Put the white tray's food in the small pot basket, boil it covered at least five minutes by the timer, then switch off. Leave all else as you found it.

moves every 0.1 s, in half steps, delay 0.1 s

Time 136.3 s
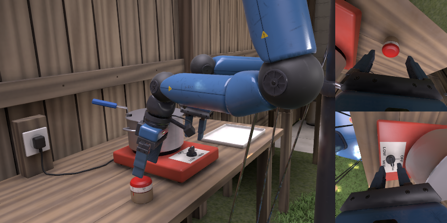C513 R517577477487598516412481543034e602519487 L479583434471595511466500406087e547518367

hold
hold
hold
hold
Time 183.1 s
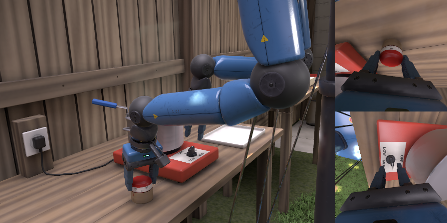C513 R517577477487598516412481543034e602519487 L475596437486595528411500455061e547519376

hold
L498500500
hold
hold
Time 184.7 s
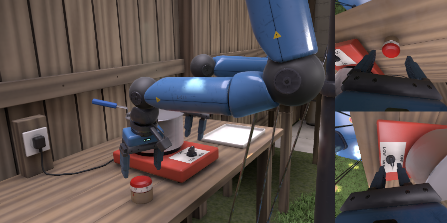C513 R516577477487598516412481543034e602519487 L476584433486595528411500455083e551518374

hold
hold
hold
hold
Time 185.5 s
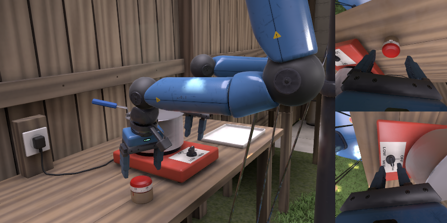C513 R517577477487598516412481543034e602519487 L476584433486595528411500455083e551518374

hold
hold
hold
hold
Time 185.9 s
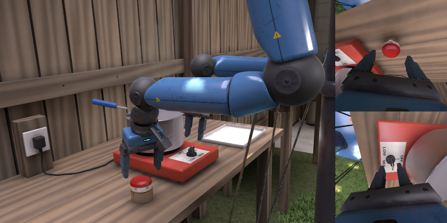C513 R517577477487598516412481543034e602519487 L476584433486595528411500455083e551518374

hold
hold
hold
hold
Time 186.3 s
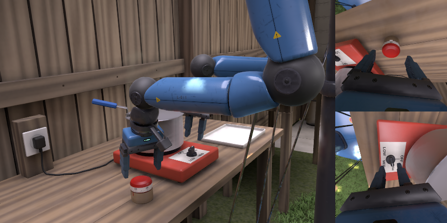C513 R517577477487598516412481543034e602519487 L476584433486595528411500455083e551518374

hold
hold
hold
hold
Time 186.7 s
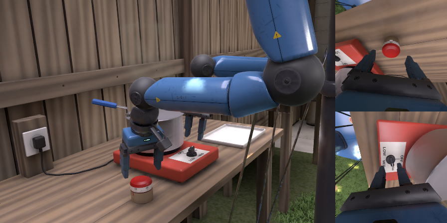C513 R517577477487598516412481543034e602519487 L476584433486595528411500455083e551518374

hold
hold
hold
hold
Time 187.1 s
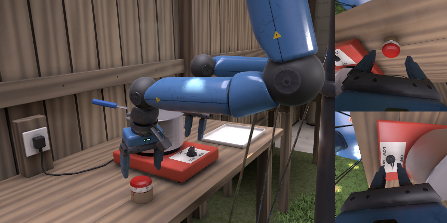C513 R517577477487598516412481543034e602519487 L476584433486595528411500455083e551518374

hold
hold
hold
hold
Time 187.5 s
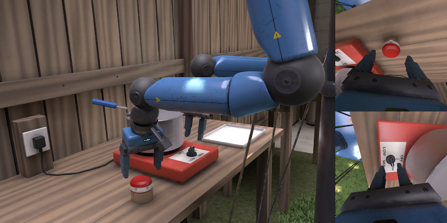C513 R517577477487598516412481543034e602519487 L476584433486595528411500455083e551518374

hold
hold
hold
hold
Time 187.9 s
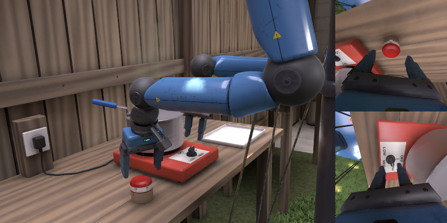C513 R517577477487598516412481543034e602519487 L476584433486595528411500455083e551518374

hold
hold
hold
hold
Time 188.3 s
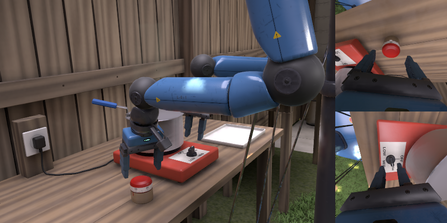C513 R517577477487598516412481543034e602519487 L476584433486595528411500455083e551518374

hold
hold
hold
hold
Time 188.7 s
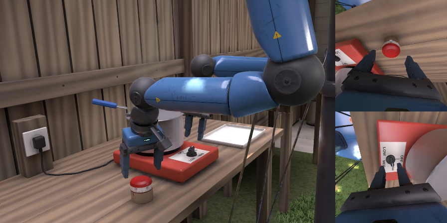C513 R517577477487598516412481543034e602519487 L476584433486595528411500455083e551518374

hold
hold
hold
hold
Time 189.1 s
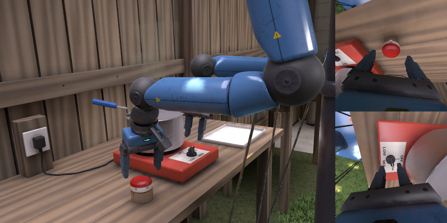C513 R517577477487598516412481543034e602519487 L476584433486595528411500455083e551518374

hold
hold
hold
hold
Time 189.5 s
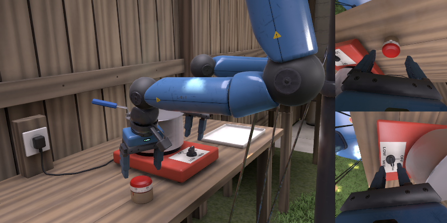C513 R517577477487598516412481543034e602519487 L476584433486595528411500455083e551518374

hold
hold
hold
hold
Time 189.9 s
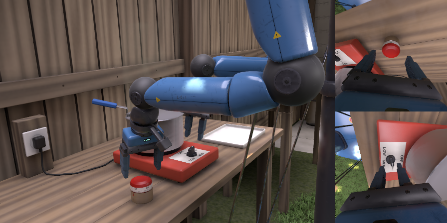C513 R517577477487598516412481543034e602519487 L476584433486595528411500455083e551518374

hold
hold
hold
hold
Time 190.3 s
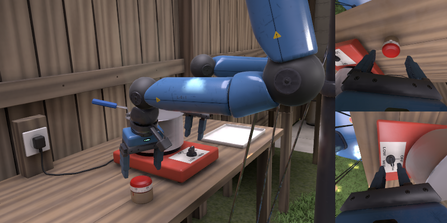C513 R517577477487598516412481543034e602519487 L476584433486595528411500455083e551518374

hold
hold
hold
hold
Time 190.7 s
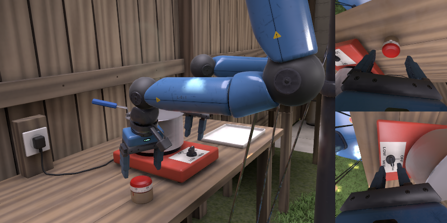C513 R517577477487598516412481543034e602519487 L476584433486595528411500455083e551518374

hold
hold
hold
hold
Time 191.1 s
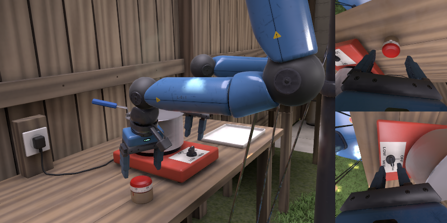C513 R517577477487598516412481543034e602519487 L476584433486595528411500455083e551518374

hold
hold
hold
hold
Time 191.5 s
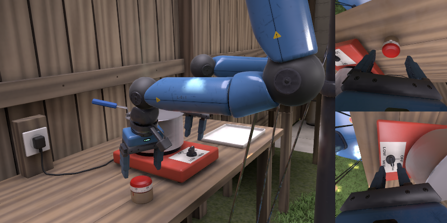C513 R517577477487598516412481543034e602519487 L476584433486595528411500455083e551518374

hold
hold
hold
hold
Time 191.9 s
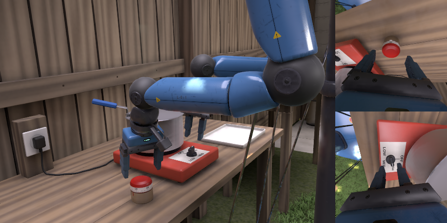C513 R517577477487598516412481543034e602519487 L476584433486595528411500455083e551518374

hold
hold
hold
hold
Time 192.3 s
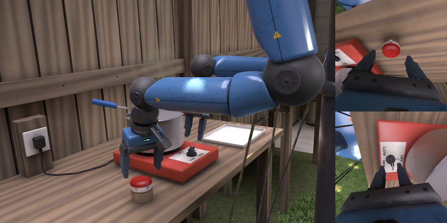C513 R517577477487598516412481543034e602519487 L476584433486595528411500455083e551518374

hold
hold
hold
hold
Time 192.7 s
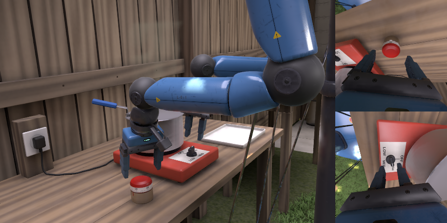C513 R517577477487598516412481543034e602519487 L476584433486595528411500455083e551518374

hold
hold
hold
hold
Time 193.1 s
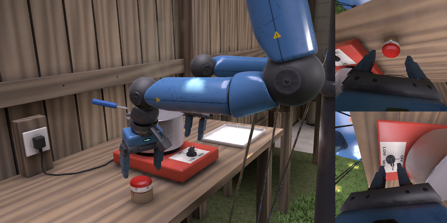C513 R517577477487598516412481543034e602519487 L476584433486595528411500455083e551518374

hold
hold
hold
hold
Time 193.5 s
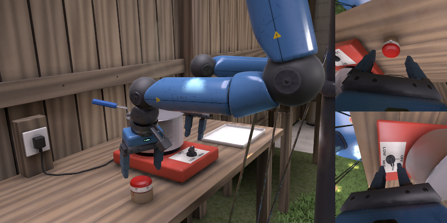C513 R517577477487598516412481543034e602519487 L476584433486595528411500455083e551518374

hold
hold
hold
hold
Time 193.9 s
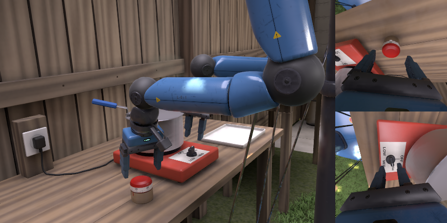C513 R517577477487598516412481543034e602519487 L476584433486595528411500455083e551518374

hold
hold
hold
hold
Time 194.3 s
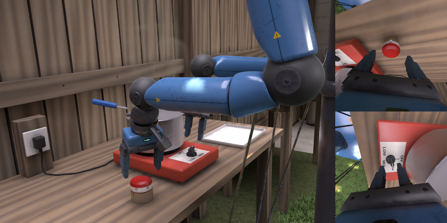C513 R517577477487598516412481543034e602519487 L476584433486595528411500455083e551518374

hold
hold
hold
hold
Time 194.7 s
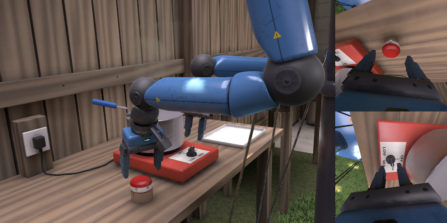C513 R517577477487598516412481543034e602519487 L476584433486595528411500455083e551518374

hold
hold
hold
hold
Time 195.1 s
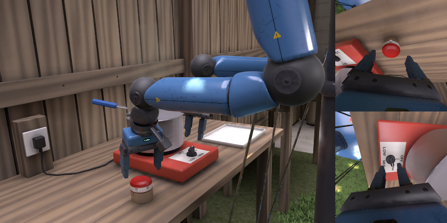C513 R517577477487598516412481543034e602519487 L476584433486595528411500455083e551518374

hold
hold
hold
hold
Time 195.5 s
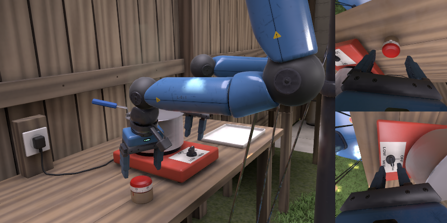C513 R517577477487598516412481543034e602519487 L476584433486595528411500455083e551518374

hold
hold
hold
hold
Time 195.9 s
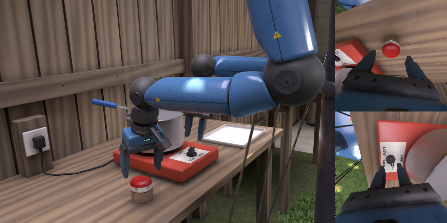C513 R517577477487598516412481543034e602519487 L476584433486595528411500455083e551518374

hold
hold
hold
hold
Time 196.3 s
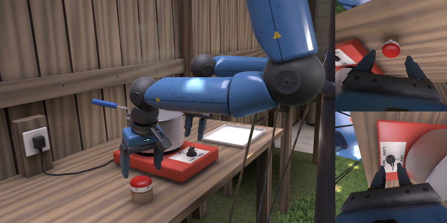C513 R517577477487598516412481543034e602519487 L476584433486595528411500455083e551518374

hold
hold
hold
hold
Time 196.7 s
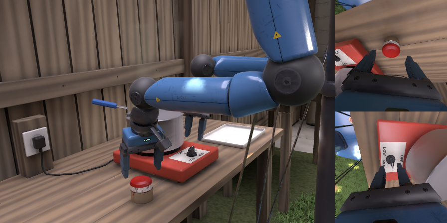C513 R517577477487598516412481543034e602519487 L476584433486595528411500455083e551518374

hold
hold
hold
hold
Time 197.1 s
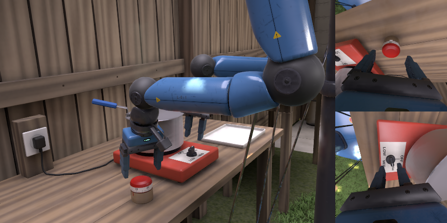C513 R517577477487598516412481543034e602519487 L476584433486595528411500455083e551518374

hold
hold
hold
hold
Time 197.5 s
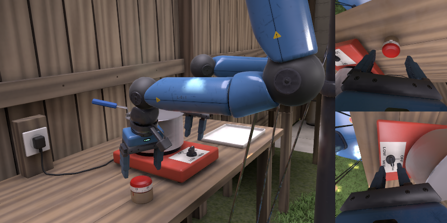C513 R517577477487598516412481543034e602519487 L476584433486595528411500455083e551518374

hold
hold
hold
hold
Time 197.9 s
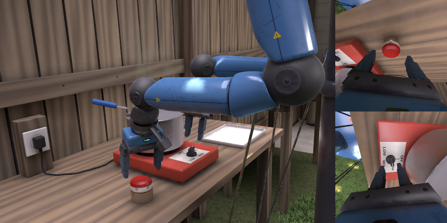C513 R517577477487598516412481543034e602519487 L476584433486595528411500455083e551518374

hold
hold
hold
hold
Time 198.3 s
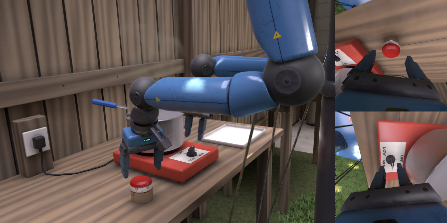C513 R517577477487598516412481543034e602519487 L476584433486595528411500455083e551518374

hold
hold
hold
hold
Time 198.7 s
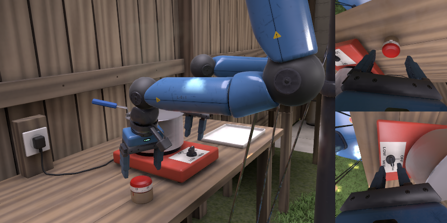C513 R517577477487598516412481543034e602519487 L476584433486595528411500455083e551518374

hold
hold
hold
hold
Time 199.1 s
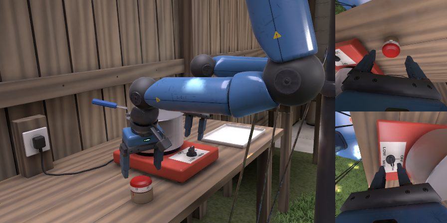C513 R517577477487598516412481543034e602519487 L476584433486595528411500455083e551518374

hold
hold
hold
hold
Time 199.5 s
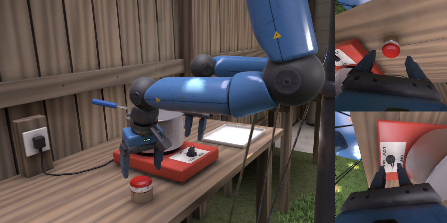C513 R517577477487598516412481543034e602519487 L476584433486595528411500455083e551518374

hold
hold
hold
hold
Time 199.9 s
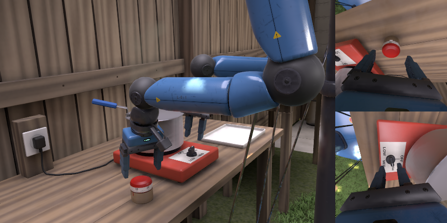C513 R517577477487598516412481543034e602519487 L476584433486595528411500455083e551518374

hold
hold
hold
hold
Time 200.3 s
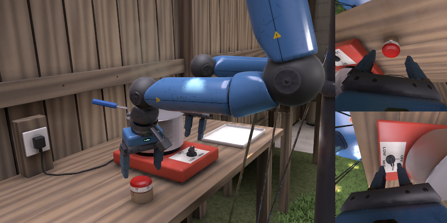C513 R517577477487598516412481543034e602519487 L476584433486595528411500455083e551518374

hold
hold
hold
hold
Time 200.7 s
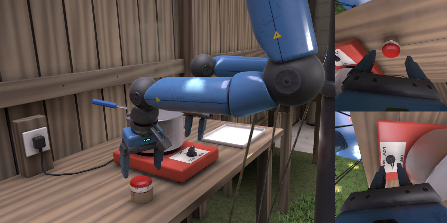C513 R517577477487598516412481543034e602519487 L476584433486595528411500455083e551518374

hold
hold
hold
hold
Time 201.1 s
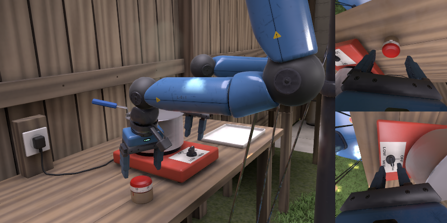C513 R517577477487598516412481543034e602519487 L476584433486595528411500455083e551518374

hold
hold
hold
hold
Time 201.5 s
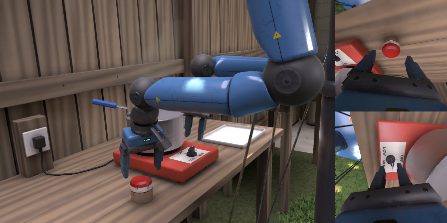C513 R517577477487598516412481543034e602519487 L476584433486595528411500455083e551518374

hold
hold
hold
hold
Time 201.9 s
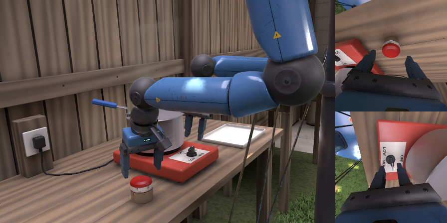C513 R517577477487598516412481543034e602519487 L476584433486595528411500455083e551518374

hold
hold
hold
hold
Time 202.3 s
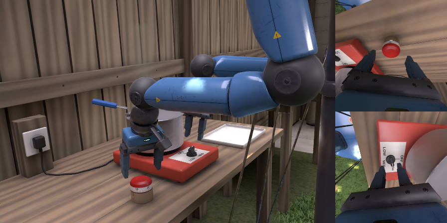C513 R517577477487598516412481543034e602519487 L476584433486595528411500455083e551518374

hold
hold
hold
hold
